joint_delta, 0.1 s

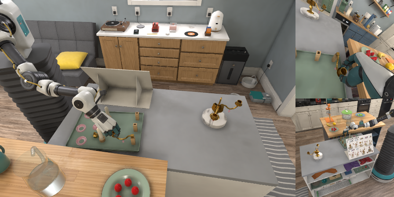R joints 31 43 49 21 -49 29, 502 -685 102, 12 0 -99, 66 -75 8, 19, tips 14 29 124, 24 64 126, 6 63 124, -10 43 56, -22 42 51. Torso joints 462. Base. Camera 561 -1226 798, 16 72 -68, 97 -25 -3

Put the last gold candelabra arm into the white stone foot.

R494504514502492505485t501514496i498489497m500495498r500500500l501499501 B500500500
